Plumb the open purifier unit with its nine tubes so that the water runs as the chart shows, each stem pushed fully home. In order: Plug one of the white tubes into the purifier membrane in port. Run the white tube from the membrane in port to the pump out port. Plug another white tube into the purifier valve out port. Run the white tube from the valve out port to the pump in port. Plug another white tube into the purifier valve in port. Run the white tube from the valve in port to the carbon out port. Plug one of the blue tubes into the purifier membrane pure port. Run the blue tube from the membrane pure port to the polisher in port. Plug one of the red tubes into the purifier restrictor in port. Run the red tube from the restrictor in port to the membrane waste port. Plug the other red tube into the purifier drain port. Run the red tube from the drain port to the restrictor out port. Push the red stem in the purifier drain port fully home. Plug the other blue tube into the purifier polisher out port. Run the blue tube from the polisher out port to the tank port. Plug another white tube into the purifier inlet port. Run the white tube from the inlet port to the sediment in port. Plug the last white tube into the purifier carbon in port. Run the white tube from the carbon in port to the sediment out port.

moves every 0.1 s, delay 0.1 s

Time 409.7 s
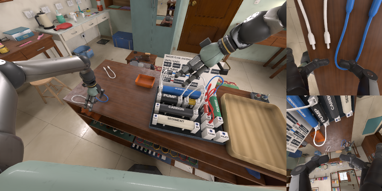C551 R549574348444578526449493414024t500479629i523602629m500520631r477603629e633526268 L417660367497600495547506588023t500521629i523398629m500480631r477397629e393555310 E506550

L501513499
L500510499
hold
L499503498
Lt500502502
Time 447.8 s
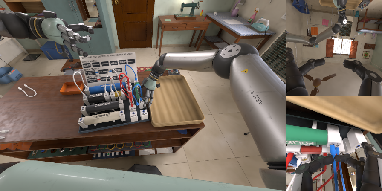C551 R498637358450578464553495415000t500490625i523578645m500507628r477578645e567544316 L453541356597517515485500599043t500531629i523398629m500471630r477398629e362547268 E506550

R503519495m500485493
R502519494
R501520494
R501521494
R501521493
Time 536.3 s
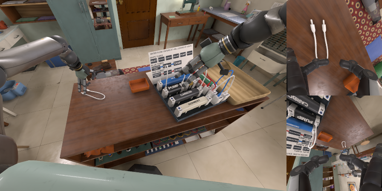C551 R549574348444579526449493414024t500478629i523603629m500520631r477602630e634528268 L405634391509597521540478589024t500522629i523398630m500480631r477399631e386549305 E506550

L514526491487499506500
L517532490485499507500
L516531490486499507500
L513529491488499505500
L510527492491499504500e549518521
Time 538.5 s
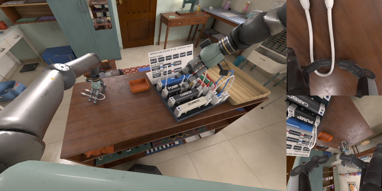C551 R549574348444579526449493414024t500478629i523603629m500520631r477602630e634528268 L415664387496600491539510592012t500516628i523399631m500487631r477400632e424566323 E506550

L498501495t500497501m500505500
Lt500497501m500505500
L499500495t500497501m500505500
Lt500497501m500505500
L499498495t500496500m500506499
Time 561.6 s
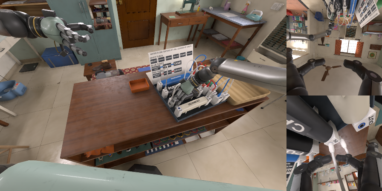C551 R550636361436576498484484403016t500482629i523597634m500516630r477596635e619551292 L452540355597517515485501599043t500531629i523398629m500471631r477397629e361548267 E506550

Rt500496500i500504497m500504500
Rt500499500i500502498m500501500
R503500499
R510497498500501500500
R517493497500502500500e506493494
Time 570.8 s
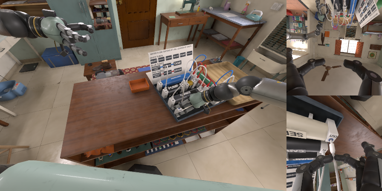C551 R558633342446579529440487421001t500489630i523578645m500507631r477578645e640553264 L452540356597517515485501599043t500531629i523398629m500471631r477397629e361548268 E506550

R499503500
R500503499
R502504498
R502507497
R502508496
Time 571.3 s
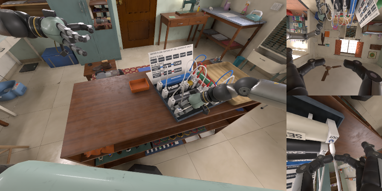C551 R558634343446579529440488421001t500489629i523578645m500507631r477578645e640554264 L452540356597517515485501599043t500531629i523398629m500471631r477397629e361548268 E506550

R502508496
hold
Rt500510494
R501503498
hold
R502505498
R502506497
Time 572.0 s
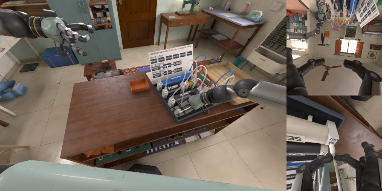C551 R559636342446579529440488421001t500489629i523578645m500507631r477578645e640554264 L452540356597517515485501599043t500531629i523398629m500471631r477397629e361548268 E506550

R503509496
R503512495
R503514495
R502516495
R502517495m500483491
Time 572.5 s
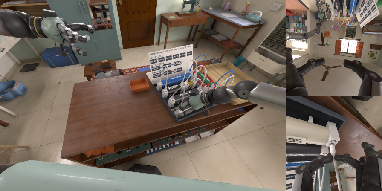C551 R559638342446578530440489421001t500489628i523578645m500508630r477578645e641555264 L453540356597517515485501599043t500531629i523398629m500471631r477397629e361548268 E506550

R502514495
R501515495
R500517496
R500517496
R499518495m500483492
R499518495
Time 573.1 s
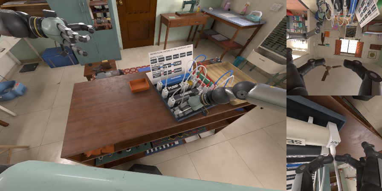C551 R559638343446578531439489421001t500490626i523578645m500508628r477578645e640555265 L453540356597517515485501599043t500531629i523398629m500471631r477397629e361548269 E506550

R500517495
R500511496
R501506497
R500505498498500500500
hold
hold
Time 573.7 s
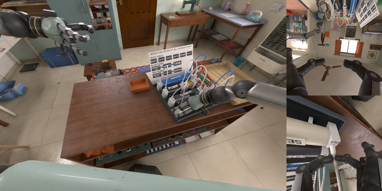C551 R559638343446579529439488421001t500490627i523578645m500508629r477578645e640555265 L453540356597517515485501599043t500531629i523398629m500471631r477397629e361548268 E506550

hold
R500501497
R501496498
R501496498
hold
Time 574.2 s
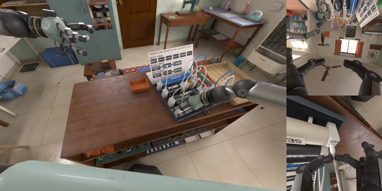C551 R559636342446579529440487421001t500489629i523578645m500507631r477578645e640554264 L453540356597517515485501599043t500531629i523398629m500471631r477397629e361548268 E506550

R500498499t500507496m500488493r500499501
Rt500505497i500499501m500491495
hold
Rm500491495
R500499499t500504498i500502499m500493496r500502499
Rt500498499i500512493m500501498r500512493
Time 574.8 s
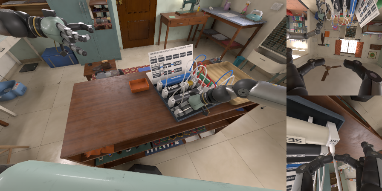C551 R559636342446579529439487421001t500488629i523578645m500507631r477578645e640554264 L452540356597517515485501599043t500531629i523398629m500471631r477397629e361548268 E506550

Rt500492499i500514492m500510499r500520488
Rt500490500i500521487m500512499r500516490
Rt500491500i500516489m500512500r500513491
Rt500495500i500511491m500506500r500509493
hold
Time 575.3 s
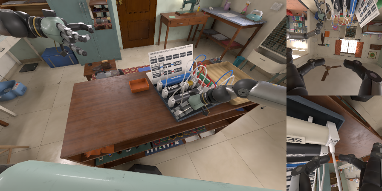C551 R559636342446579529439487421024t500479629i523599632m500520631r477600631e640554264 L452540356597517515485501599043t500531629i523398629m500471631r477397629e361548268 E506550

Ri500504496
R505498496i500502498
R513494492r500501499
R519487489e508493482
R521481488i500502498e508490480
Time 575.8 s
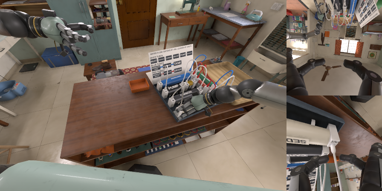C551 R565632339446579529439488421024t500478629i523598634m500520630r477602629e642553258 L452540356597517515485501599043t500531629i523398629m500471631r477397629e361548268 E506550

R520474489i500505496
R517466490
R515458491
R513450493
R511447493i500502498
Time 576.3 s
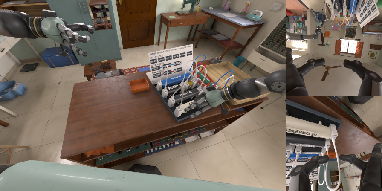C551 R573611334446579529439488421024t500478629i523601630m500520630r477603629e646549247 L452540356597517515485501599043t500531629i523398629m500471631r477397629e361548268 E506550

R511447494500499499500
R508448496
R503451499500499500500i500502498
R492458505500498500500i500503497
R479467512501497499500e492481525
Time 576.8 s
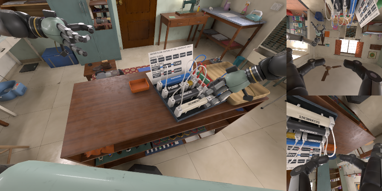C551 R573585335446579528441488420024t500478629i523601631m500520630r477603629e645543247 L452540356597517515485501599043t500531629i523398629m500471631r477397629e361548268 E506550

R467475518501496499500e488478533
R460479522502495499500
R456482524502495499500
R455483525502495500500
R466487518502496500500
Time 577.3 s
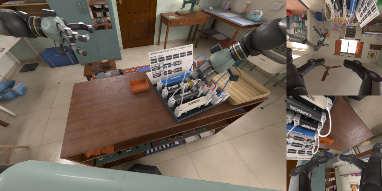C551 R551575347444579525449492414024t500478629i523601631m500520630r477603629e636532267 L453540356597517515485501599043t500531629i523398629m500471631r477397629e361548268 E506550

R484493507
hold
hold
hold
hold
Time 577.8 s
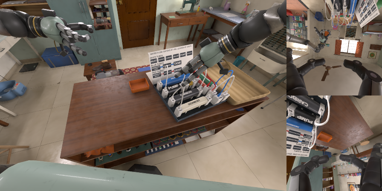C551 R549574348444579526449493414024t500478629i523601631m500520630r477603629e633530270 L452540356597517515485501599043t500531629i523398629m500471631r477397629e361548268 E506550

R500500500
R500500500
hold
hold
hold
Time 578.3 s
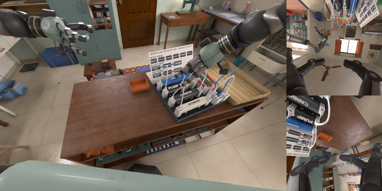C551 R549574348444579526449492414024t500478629i523601631m500520630r477603629e634530270 L452540356597517515485501599043t500531629i523398629m500471631r477397629e361548268 E506550

hold
hold
hold
hold
hold
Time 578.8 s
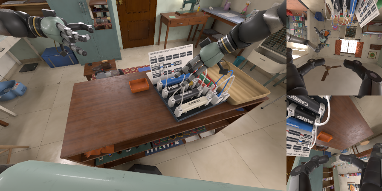C551 R549574348444579526449492414024t500478629i523601631m500520630r477603629e634530270 L452540356597517515485501599043t500531629i523398629m500471631r477397629e361548268 E506550

done
